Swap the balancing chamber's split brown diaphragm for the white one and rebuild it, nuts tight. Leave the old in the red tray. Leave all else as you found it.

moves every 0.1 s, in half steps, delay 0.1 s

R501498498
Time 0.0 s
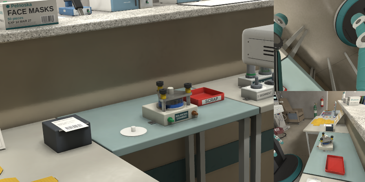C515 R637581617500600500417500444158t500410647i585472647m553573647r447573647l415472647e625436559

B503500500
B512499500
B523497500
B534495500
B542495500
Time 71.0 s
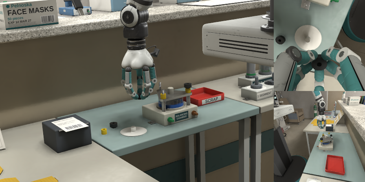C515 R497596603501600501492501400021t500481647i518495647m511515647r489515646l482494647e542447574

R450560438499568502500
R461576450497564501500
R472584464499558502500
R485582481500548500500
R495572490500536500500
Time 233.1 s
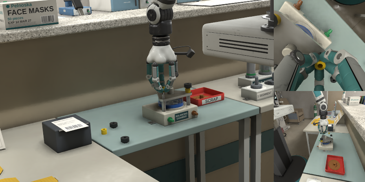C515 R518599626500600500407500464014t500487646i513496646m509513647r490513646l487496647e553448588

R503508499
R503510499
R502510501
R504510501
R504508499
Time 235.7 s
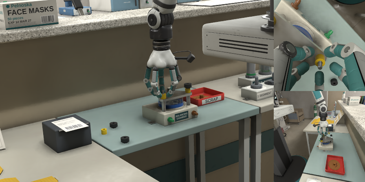C515 R518602626500600500407500464040t500473646i526492646m516522646r483524647l474491647e552450590

R486454479500486500500r501499500
R464468455500472500500
R445482434500458500500
R434492423498446499500
R432500418498438499500
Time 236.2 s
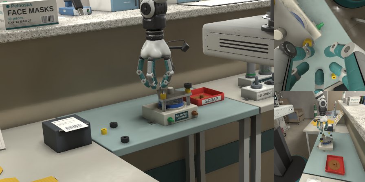C515 R511592618500600500416500446039t500473646i526492646m516522646r484523647l474491647e552443581

R430506417500436500500
R431514420499436502500
R432524422499436502500
R443544429499438502500
R452562441499444502500
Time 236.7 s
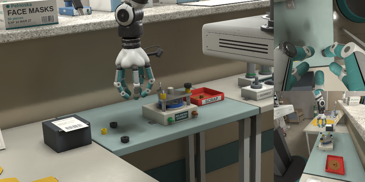C515 R492595596501600500459500409039t500473646i526492646m516522646r484522647l474491647e540447570

R468568461500454500500
R485558481500468500500
R498538493499482502500
hold
hold
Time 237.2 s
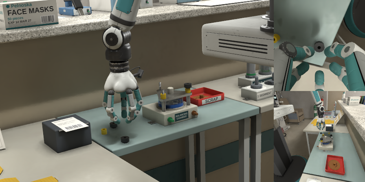C515 R484611587501600500495500400039t500473646i526492646m516522646r484522647l474491647e529458568

hold
hold
R502518501
R502538501
R503558499
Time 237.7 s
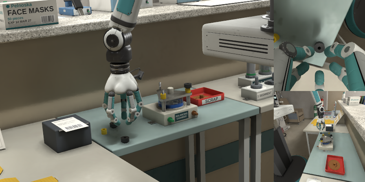C515 R484611587500600500496500400039t500473646i526492646m516522646r484522647l474491647e528460569

R503564499
R504554499
R502534501
R502516501
hold
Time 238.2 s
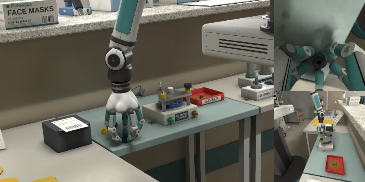C515 R484626587500600500496500400039t500473646i526492646m516522646r484522647l474491647e523471571

hold
hold
R503498499t500503500i498500501m499498501r502497500l504501500
R503498499500498500500t500505500i496501501m498497501r503496500l505502500
Rm497496500r503496500l505502500
R502498501500500500500t500505500i495502500m496495500r503496500l505502500
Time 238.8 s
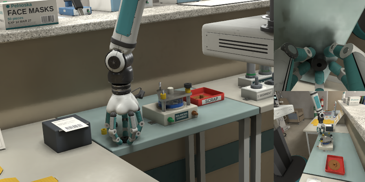C515 R484627587500600500496500400033t500476647i524492647m515520647r486520647l477492647e522471571

R502498501500502500500t500505500i494502500m496495500r503496500l505502500
Rt500505500i494502500m497496500r503496500l505502500
Rt500505500i494502500r503495500l506502500
R503498499t500501499i497501498m498497498r501498499l503501498
Rt500504497i492502495m495493495r504494496l508502495
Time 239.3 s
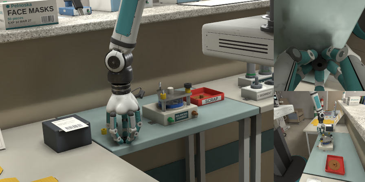C515 R484627587500600500496500400024t500481647i519494648m512517648r488516648l481494648e522471571

R503496499t500507495i488504492m492489493r507491493l512504492
R502478501500498500500t500509496i486504493m492488493r508490493l514504493
R504456501500494500500i487504493m492489494
R508430507499488502500t500508496l513504493
R517412514500482500500
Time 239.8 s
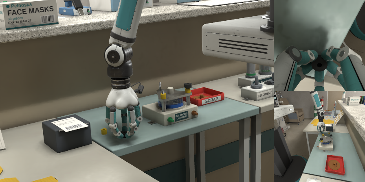C515 R484621587500600500499500400022t500481646i519494647m511515647r489515646l482494647e524468570

R528404530500476500500
R539410542500474500500
R552424556500472500500
R559438565499472497500
R566454571499472497500
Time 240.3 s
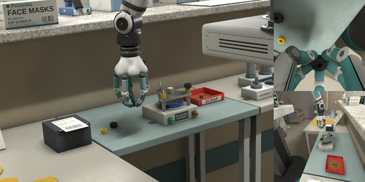C515 R492601596500600500519500402022t500482646i519494647m511515647r489515646l482494647e538450572

R568466576500472500500
R571478579500472500500
R571486579500474500500
R568496572501478498500i487503493m491490493l513503493
R558504562503482499500
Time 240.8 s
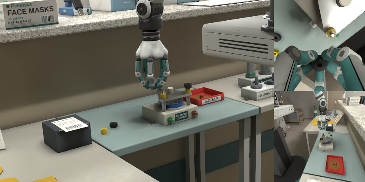C515 R511592619500600499545499411022t500482646i519494647m511515647r489515646l482494647e551444581

R538512539502488501500
R517518518
R507512504
hold
hold
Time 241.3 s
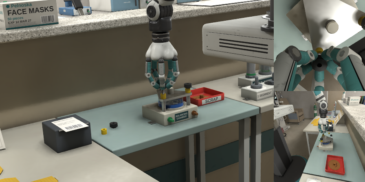C515 R518596626500600500551500414021t500482646i518494647m511515647r489515646l482494647e554446587

hold
R502500501
R500502500500498500500
R502504501
R503508499
R503510499
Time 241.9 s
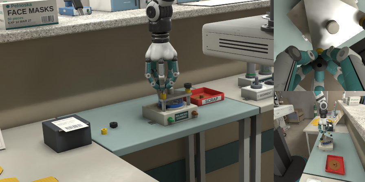C515 R517596626500600500552500414021t500482646i518494647m511515647r489515646l482494647e554446587

R503510499
R503508499
R503508499
hold
Ri487502494
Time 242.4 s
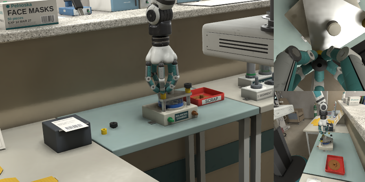C515 R517599626500600500552500414021t500482646i518494647m511515647r489515646l482494647e552448589

R502498501
hold
R502498501500502500500
R502498501500512500500
R502498501500528500500
R502498501502560501500
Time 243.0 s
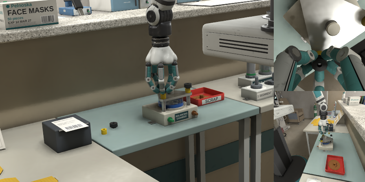C515 R517600626500600500546500411021t500482646i518494647m511515647r489515646l482494647e552449589

R502498501502588501500
R502498501500604500500
R502498501500606500500
R502498501500606500500
R503498499500606500500
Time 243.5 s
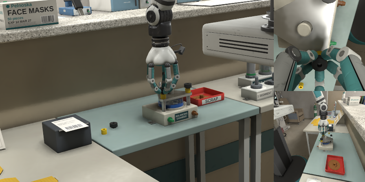C515 R517600626501600500474500403022t500482646i518494647m512515647r489515646l482494647e552449589

R503498499500608500500m490491493l514502493
R503498499500608500500
R503498499502606501500
R504498499502606501500
R502498501499606502500
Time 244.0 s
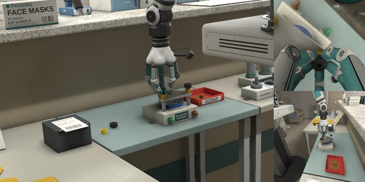C515 R517600626500600500403500477021t500481646i518494647m511515647r489515646l482494647e552449589

R502498501499606502500
R503498499500606500500
R503498499500606500500
R503498499500608500500
R503498499500608500500
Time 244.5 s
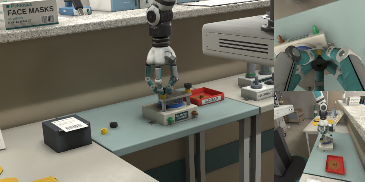C515 R517600626500600500426500568021t500481646i518494647m511515646r489515646l482494647e552449589

R503498499500606500500
R502498501500606500500
R502500501500606500500
R503500499502606501500
R503498499502608501500
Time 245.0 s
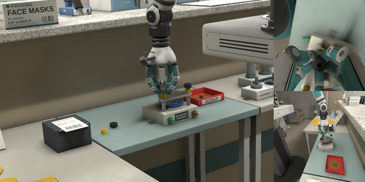C515 R517600626500600500515500599021t500481646i518494647m511515646r489515646l482494647e552449589

R502498501499608502500
R502500501499606502500
R502498501500606500500
R502498501500606500500
R502500501500606500500
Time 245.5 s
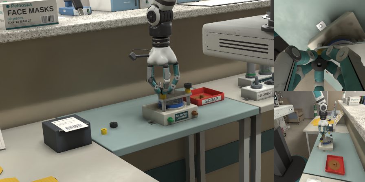C515 R517600626500600500591500542021t500481646i518494647m511515646r489515646l482494647e552449589

R502498501500606500500
R502498501500608500500t500509496m491491495
R502500501502608501500
R502500501502580501500
R502498501500536500500
